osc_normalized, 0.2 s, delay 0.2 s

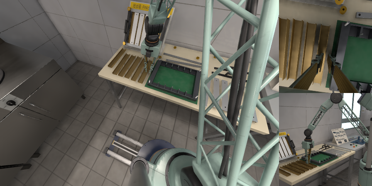R 620 395 29, 0 0 -100, 2 -100 0, 18. Base. Camera 42 236 634, 47 20 -86, 39 -92 0

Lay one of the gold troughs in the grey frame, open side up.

[0.001, 0.002, -0.001, 0.000, 0.000, 0.000, 0.80, 0.000, 0.000, 0.000]
